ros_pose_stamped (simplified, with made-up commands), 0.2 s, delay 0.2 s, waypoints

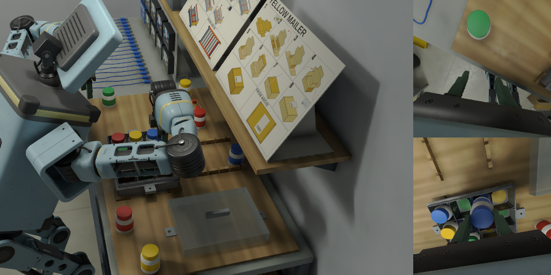R 412 -195 150, -1 0 -100, -34 -94 0, 46. L 349 251 128, 1 0 -100, -9 -100 0, 57. Base. Camera -316 -1271 1208, 51 59 -62, 79 -60 8
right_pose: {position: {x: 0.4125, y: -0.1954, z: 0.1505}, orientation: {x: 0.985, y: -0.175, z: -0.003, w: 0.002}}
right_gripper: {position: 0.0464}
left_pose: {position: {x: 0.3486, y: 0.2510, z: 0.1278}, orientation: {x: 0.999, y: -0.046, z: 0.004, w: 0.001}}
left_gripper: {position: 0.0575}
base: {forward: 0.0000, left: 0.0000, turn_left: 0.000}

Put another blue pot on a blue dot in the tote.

right_pose: {position: {x: 0.4115, y: -0.1942, z: 0.1103}, orientation: {x: 0.984, y: -0.176, z: 0.000, w: 0.000}}
right_gripper: {position: 0.0365}
left_pose: {position: {x: 0.3485, y: 0.2502, z: 0.1278}, orientation: {x: 0.999, y: -0.046, z: 0.004, w: 0.001}}
